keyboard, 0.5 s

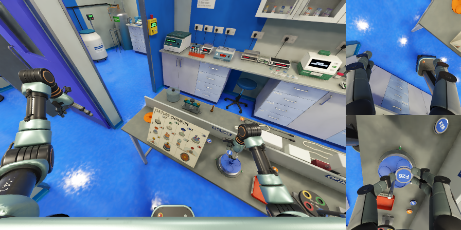R 352 681 300, 0 100 0, 27 0 96, 31, tips 0 -25 145, 12 24 146, -12 23 146. L -533 473 430, -3 100 9, 100 3 0, 126, tips 0 75 145, 12 -74 147, -12 -74 147. Base. Head 0 48. Camera 808, 0 75 67, 100 0 0

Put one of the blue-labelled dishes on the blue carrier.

R> f8 x15
